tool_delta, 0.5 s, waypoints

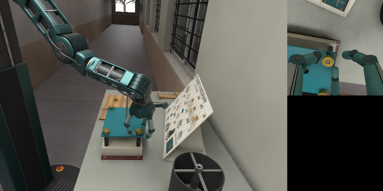R 17 454 588, 0 100 1, -29 1 -96, 41, tips 0 -32 153, 23 13 152, -24 14 152. Base. Camera 586, 3 44 90, 100 -6 0

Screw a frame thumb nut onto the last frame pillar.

R488485501500500500498t500504499i502501501m502499500 B500500499
